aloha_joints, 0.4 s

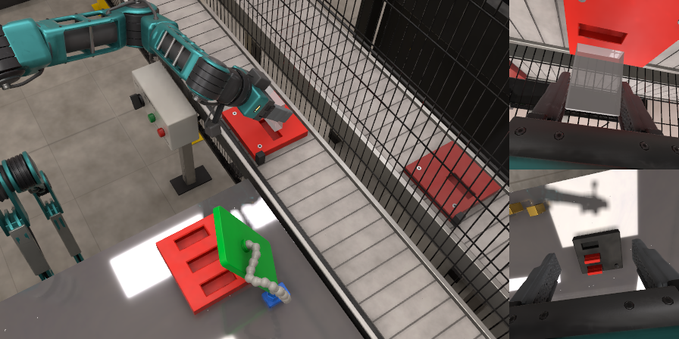R joints 109 10 -84 78 -74 102 -110, 451 3 206, 0 0 -100, 0 100 0, 94. L joints -39 66 54 111 -150 103 -101, 273 671 90, 0 70 -71, -100 0 0, 61. Torso joints 139. Camera 829 249 872, -46 32 -83, 53 85 3
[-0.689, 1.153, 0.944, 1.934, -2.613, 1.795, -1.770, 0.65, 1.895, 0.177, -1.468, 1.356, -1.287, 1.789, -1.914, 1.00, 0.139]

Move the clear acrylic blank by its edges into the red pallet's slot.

[-0.698, 1.141, 0.911, 1.933, -2.627, 1.764, -1.746, 0.50, 1.895, 0.177, -1.468, 1.356, -1.287, 1.789, -1.914, 1.00, 0.139]
